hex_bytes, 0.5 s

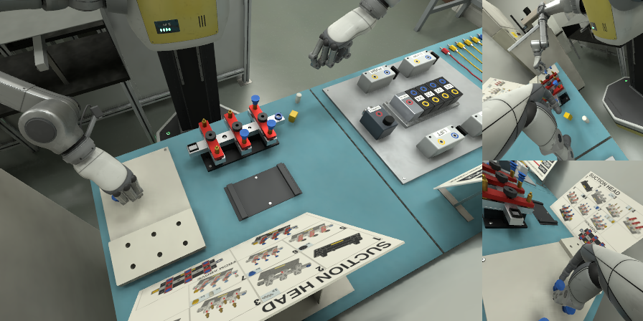R -273 612 278, 0 100 0, 82 0 -58, 10, tips 15 32 135, 16 69 136, 7 47 80, -11 43 71. L 232 490 595, 0 100 0, 90 0 43, 28, tips 15 -20 122, 16 -82 123, 7 -47 80, -11 -43 71. Base. Camera 642, 0 86 51, 100 0 0

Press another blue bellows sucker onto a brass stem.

8007F480D800800800FFF82491D7A882B6F27A68028007B88008037BB800800800800800800BA7800800800800800800800800800800800800800800800
